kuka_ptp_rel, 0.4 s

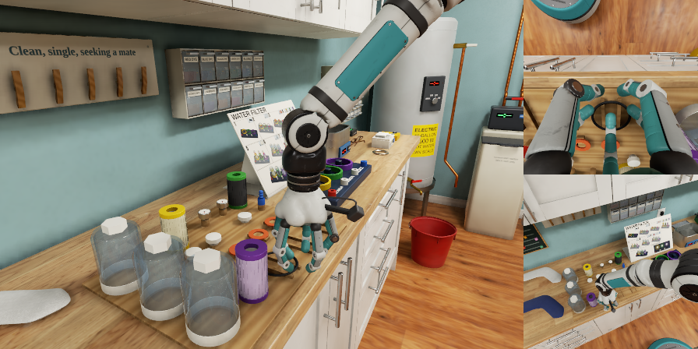R joints -47 62 76 0 42 0, 488 464 53, -1 0 -100, 68 73 -1, 46, tips 0 -29 147, 28 -9 147, 21 29 147, -16 23 147, -35 -11 146. Torso joints 889. Base. Camera 168 903 416, 66 -68 -33, -72 -69 -3

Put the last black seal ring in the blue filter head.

PTP_REL {A1 0.00, A2 2.86, A3 -1.52, A4 0.00, A5 -1.35, A6 -0.01}
GRIP(42.9)
SET_middle({middle_x -0.9, middle_y -0.5, middle_z -0.9})
SET_little({little_x 3.1, little_y 0.7, little_z 0.1})
